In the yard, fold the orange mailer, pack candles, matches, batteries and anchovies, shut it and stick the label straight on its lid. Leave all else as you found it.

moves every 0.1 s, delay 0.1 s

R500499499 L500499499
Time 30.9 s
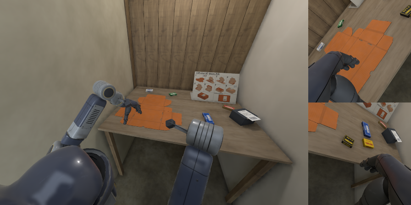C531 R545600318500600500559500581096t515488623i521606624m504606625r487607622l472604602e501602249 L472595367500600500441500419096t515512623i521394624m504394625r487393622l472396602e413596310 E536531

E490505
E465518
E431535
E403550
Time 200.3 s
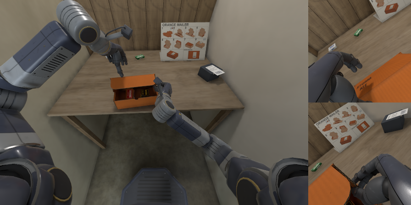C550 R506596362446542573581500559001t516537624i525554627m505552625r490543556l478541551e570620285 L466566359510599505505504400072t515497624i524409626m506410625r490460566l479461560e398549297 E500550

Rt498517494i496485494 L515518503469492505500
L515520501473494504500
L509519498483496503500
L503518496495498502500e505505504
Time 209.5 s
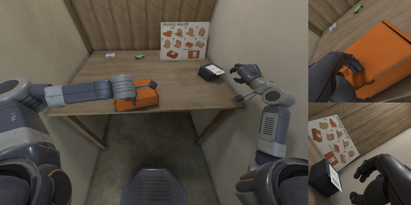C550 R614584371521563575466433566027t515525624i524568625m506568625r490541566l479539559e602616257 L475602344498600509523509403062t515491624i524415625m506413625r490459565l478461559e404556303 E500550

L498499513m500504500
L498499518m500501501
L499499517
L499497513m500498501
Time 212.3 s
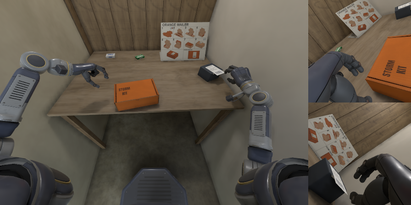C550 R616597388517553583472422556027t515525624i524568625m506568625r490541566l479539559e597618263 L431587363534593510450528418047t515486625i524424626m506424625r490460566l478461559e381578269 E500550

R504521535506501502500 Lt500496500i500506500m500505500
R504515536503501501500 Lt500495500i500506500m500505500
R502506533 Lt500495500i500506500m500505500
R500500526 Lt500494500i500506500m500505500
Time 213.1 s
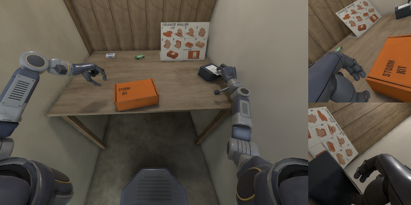C550 R618604408517549586475418552027t515525624i524568625m506568625r490541566l479539559e592613280 L431587363534593510450528418024t515475625i524437626m506435625r490460566l478461559e381578269 E500550

Lt500493500i500506500m500505500
Lt500493500i500507500m500505500
R501499498 Lt500493500i500507500m500505500
R501498498 Lt500493499i500506499m500505499
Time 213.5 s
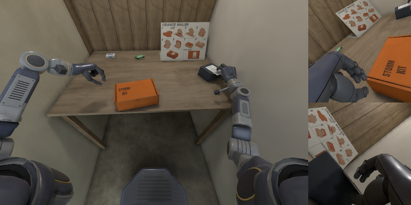C550 R618604408517549586474418552027t515525624i524568625m506568625r490541566l479539559e592613280 L431587363534593510450528418006t515466625i524446626m506442626r490460566l478461559e381578269 E500550

Lt500493499m500506500
Lt500494500m500505500
Lm500504500
Lt500496499i499502500m500502499
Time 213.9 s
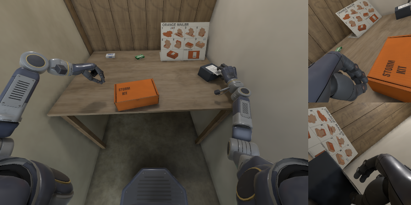C550 R618604408517549586474418552027t515525624i524568625m506568625r490541566l479539559e592613280 L431587363534593510450528418000t515459625i524449625m506448625r490460566l478461559e381578269 E500550

Rt500504500i500495500m500496500 Lt501485493i498508497m499507496r500500498l501500498
Lt502477489i497512495m499510494r500500497l501500497
Ri499495500m500496500 Lt502482492i497509496m499508496r500500497
Rt499503500i499495500m500496500 Lt501493498i498504499m500503499r500500497l501499497
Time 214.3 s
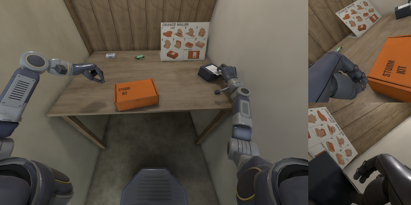C550 R618604408517549586474418552020t516529624i524563625m506565625r490541566l479539559e592613280 L431587363534593510450528418000t515455623i525451625m506450624r490460563l479461557e381578269 E500550

Rt499503500i500495500m500496500 Lt500499500i499501500m501500501r500500497
Ri500495500m500496500 Li500501499m501500500l500500498
Rt500503500i500495500m500495500 Lt500499499r500499498l500499498
Rt500503500i500495500m500495500 Lr500499499l500499500
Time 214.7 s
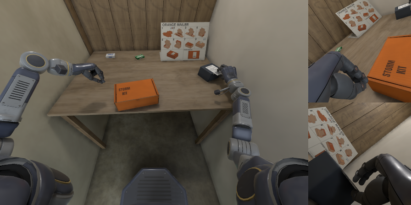C550 R618604408517549586474418552011t515532624i524557625m506559625r490541566l479539559e592613280 L431587363534593510450528418000t515458624i524451625m506450625r490460560l479460554e381578269 E500550

Rt500504500i500495500m500495500 Lt500497499r500499501l500500501
Rt500504500i500499500m500495500 Lt500496499
Rt500499500m500495500
Rt501502499i499496498m500499499
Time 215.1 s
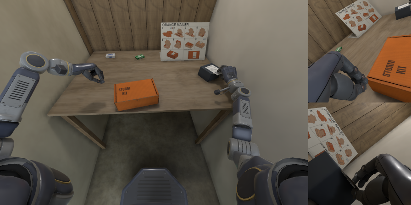C550 R618603408517549586474418551004t515535624i524555626m506553625r490541566l479539559e592613280 L431587363534593510450528418000t514459624i524452625m506450625r490459561l478460555e381578269 E500550

Rt501508497i498492497m499498498r500500498l500500499
Rt502515495i498490497m499496497r500500497l500500497
Rt502515495i498489496l501500497
Rt502512496m500496498r500500497 Lm500501500
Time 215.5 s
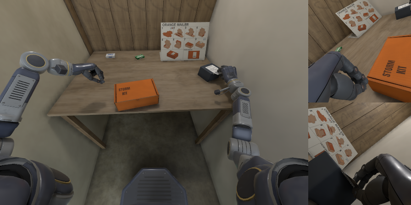C550 R618603408517548586475418551000t515539623i524554626m506551624r490540563l479539557e592613280 L431587363534593510450528418000t514459624i524452625m506450625r490459561l478460555e381578269 E500550

R500499500i497488495r500500497l501501498 Li501498500
R499494501m500495497l500500498
R498490502i497489496r500500497l500500498 Lt500497498
R498487502l500500498 Lt500498499
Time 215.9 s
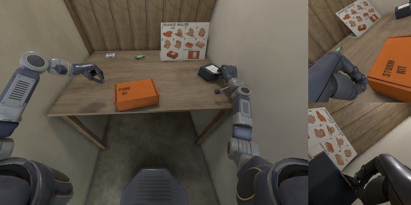C550 R618602408517549586474418551000t515540623i524551625m506551623r491540560l479539555e593612280 L431587363534593510450528418000t514459624i524452625m506450625r490459561l478460555e381578269 E500550

R499478500t502506499i499496499m500497499r499501497l500501498e512490500 Lt500497498r500500501l501500501
R500466498l500501498e520484498 Lt500496499r500500501
R502456494t502507498i499496498m499496498e525480496 Lr500500499l501500500
R504454491t501506498r500501499l500501499e527478494 Lr500500499l500500499
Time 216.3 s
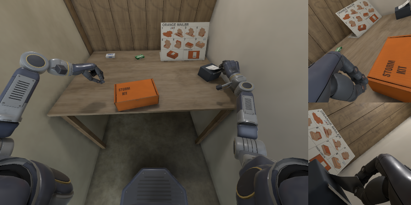C550 R617588408517549586474418552000t515539623i524551625m506551624r490541557l479540552e601606279 L431587363534593510450528418000t514459624i524452625m506450625r490459562l479460556e381578268 E500550

R504464491t501508497i499494498m499494497l500501499e521481495
R502482495t502507498r500501499e510490498
Re501498501
hold
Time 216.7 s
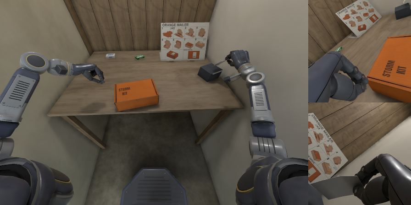C550 R619579406517549586474418552000t515539623i524550625m505550624r490542556l478541551e606601278 L431587363534593510450528418000t514459624i524452625m506450625r490459561l479460555e381578269 E500550

hold
R485499495
R470499490500501500500
R464499489
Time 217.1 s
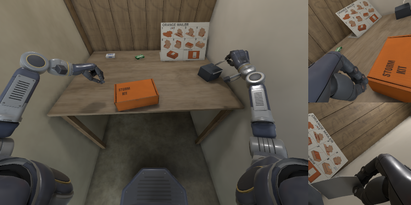C550 R612579404517549585475418552000t515539623i524550625m505550624r490542556l478541551e607602275 L431587363534593510450527418000t514459624i524452625m506450625r490459561l479460555e381578269 E500550

R464498490500501500500e477524502
R466499490e467529506
R462500489499502500500e461529506
R454499486499503499500e456527506
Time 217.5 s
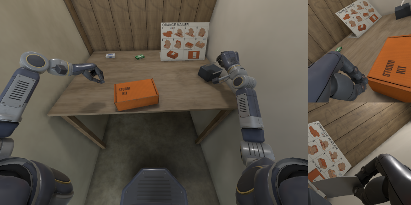C550 R596579400518549585476419553000t515539623i524550625m505550624r490542556l478541551e595613276 L431587363534593510450527418000t514459624i524452625m506450625r490459561l479460555e381578269 E500550

R449499484499504499500t502510497r500501499e454525504
R448500484499504499500t501509497i498496498e456520503
R448500485499504499500e459515502
R448500485499505500500e462511501
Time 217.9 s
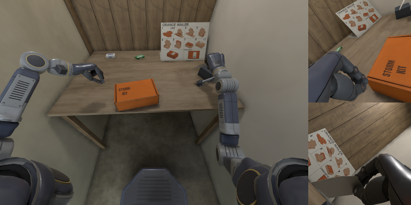C550 R574579394523550583478420555000t515539623i524550625m505550624r490543556l478541551e576623277 L431587363534593510450528418000t514459624i524452625m506450625r490459561l479460555e382578269 E500550

R449499484499505500500
R449499484499504499500
R448499484499504499500
R448499485499504499500
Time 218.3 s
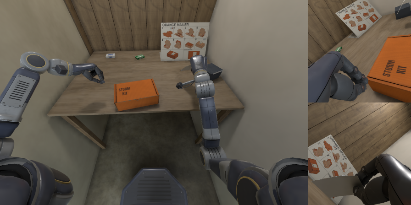C550 R551579387529552581481421558000t515539623i523550625m505550624r490543556l478541551e562626277 L431587363534593510450528418000t514459624i524452625m506450625r490459561l479460555e382578269 E500550

R448499485499504499500
R448499485499504499500t502508498m500494497
R448499485499504499500t502509497i499494498
R448499485499503500500t502511496m500493496 Lt500497498
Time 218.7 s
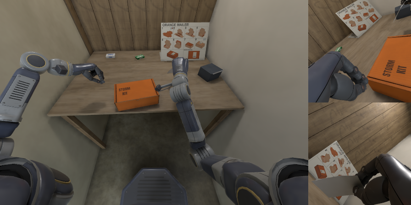C550 R531579382533553578483422560000t515539623i523550625m506550624r490543556l478541551e552625280 L431587363535593510450528418000t514459624i524452625m506450625r490459561l479460555e382578269 E500550

R448499484499503500500t502513495i498493497m499492495
R448499484499503500500t501510497i498494498m499493496
R448499484t502512496m499492496 Lt500497499
R449499484i498493497
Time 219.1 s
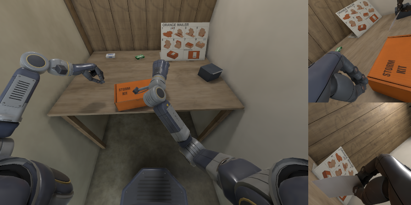C550 R505579374537554576486422562000t515539624i524550626m505550623r490543556l478541551e541621284 L431587363535593510450528418000t514460623i524452625m506450625r490459561l479460555e382578269 E500550

R449500484t502514495i498492497
R449501484t502512496i498493498e473484509
R459507484t502510497i498494498m501493496
R473516485t502512496
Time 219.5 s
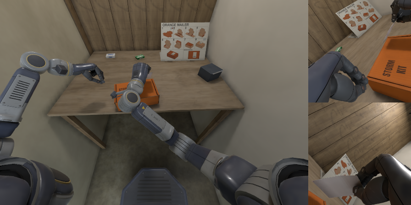C550 R484580368537554576486422562000t515539624i524550626m505549624r490543556l478541551e531615287 L432587363535593510450528418000t514460623i524452625m506450625r490459561l479460555e382578269 E500550

R487520485t502511496 L506500500500502500500
R498519486t501509497i499496498m499495497 L512501503501506499500t500496499e503499509
R504519487500500500500 L516501504501508499500e505500513
R505520487501500500500 L517501505501509499500e507502515
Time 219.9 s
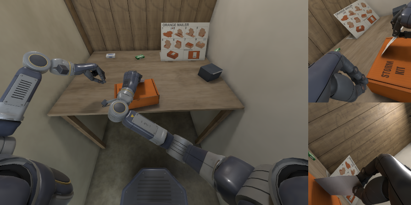C550 R481588362537554576486422562000t515539624i524550625m506549624r490543556l478541551e531619283 L435588364536593509445529421000t514460623i524452625m506450625r490459561l479460555e383578272 E500550

R504519487502500500500 L517502504500509499500
R503519489502500500500 L516502504500508499500
R503517491502500501500 L516502504501508499500
R502513493503500501500 L517502504501509499500
